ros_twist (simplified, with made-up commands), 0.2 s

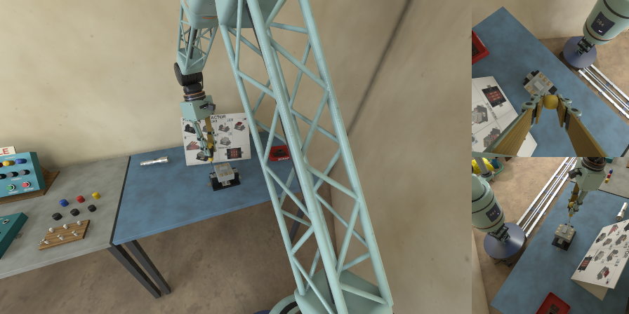R 749 63 240, -19 -11 -98, -58 81 2, 31. Base. Head -20 38. Camera 61 180 725, 74 -27 -61, -34 -94 0

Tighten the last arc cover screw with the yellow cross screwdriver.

twist: {linear: {x: -0.002, y: 0.004, z: 0.000}, angular: {x: 0.02, y: -0.01, z: -0.39}}
gripper: {position: 0.000}
cmd_vel: {linear: {x: 0.000, y: 0.000}, angular: {z: 0.00}}
head: {pan: 0.00, tilt: 0.00}
